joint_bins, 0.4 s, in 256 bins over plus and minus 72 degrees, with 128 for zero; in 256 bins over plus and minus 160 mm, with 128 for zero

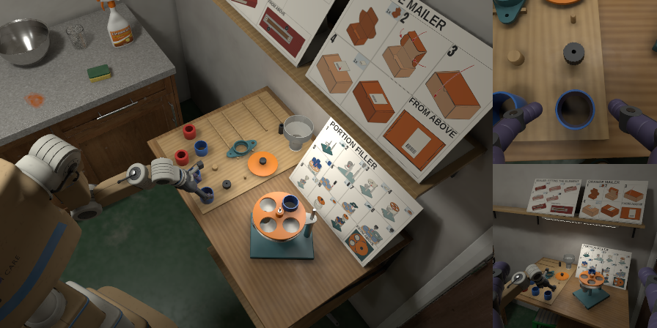R joints 81 42 -28 138 -51 4 -149, 284 -25 603, 18 98 -7, 98 -18 1, 126, tips 0 -74 146, 0 74 147. L joints -12 -1 49 124 -14 -84 119, 232 574 90, 26 46 -85, 87 -50 0, 66, tips 0 42 146, 0 -41 147. Torso joints 681. Base. Camera 704 -8 1289, -27 51 -82, 89 46 0

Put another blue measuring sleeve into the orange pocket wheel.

128 128 128 128 128 128 128 255 128 128 128 128 128 128 117 136 115 118 135 140 140 133 128 128 128 128 128 128 128 128 128 128
